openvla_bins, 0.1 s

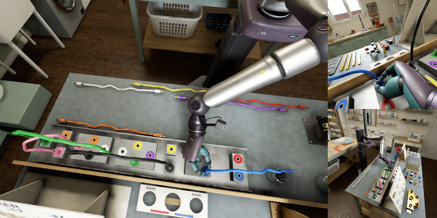R 149 219 545, 51 78 37, -73 62 -28, 6, tips 20 32 124, 16 62 125, 7 45 63, -10 44 55, -22 42 51. Base. Camera 1506, 1 -42 -91

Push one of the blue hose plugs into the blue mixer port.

125 118 127 128 128 128 47 127 128 128 128 126 128 128 128 127 128 128 128 128 129 127 128 128 128
